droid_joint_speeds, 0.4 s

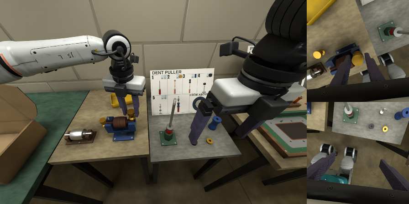R joints 117 56 -83 134 -59 100 -99, 280 -200 213, 0 0 -100, 0 -100 0, 128. L joints 102 19 -93 91 -79 91 -126, 458 48 138, 0 0 -100, -30 -95 0, 40. Torso joints 321. Base. Camera 152 -10 475, 73 -9 -68, -12 -99 0

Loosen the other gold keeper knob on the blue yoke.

[0.00, 0.00, 0.00, 0.00, 0.00, 0.00, 0.00, 0.00, -0.08, 0.00, 0.10, 0.00, -0.07, 0.07, -1.41, 0.86, 0.000, 0.000, 0.000, 0.000]
